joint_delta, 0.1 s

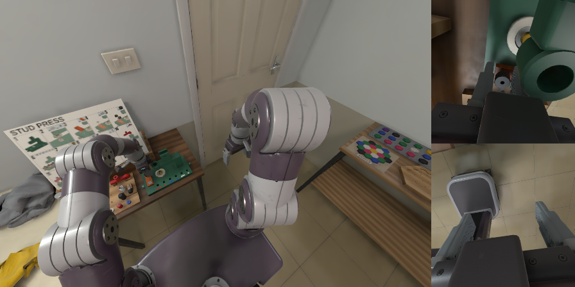R joints 29 -9 19 127 0 43 -29, 275 -310 195, 0 0 -100, 0 -100 0, 94. L joints -14 45 17 77 0 40 -76, 519 77 33, 0 0 -100, -100 0 0, 29. Torso joints 643. Base. Camera 7 -41 734, 54 -33 -77, -52 -86 0

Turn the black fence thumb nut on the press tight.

R498502500498500500502500 L528495504506502495470499 B500500500
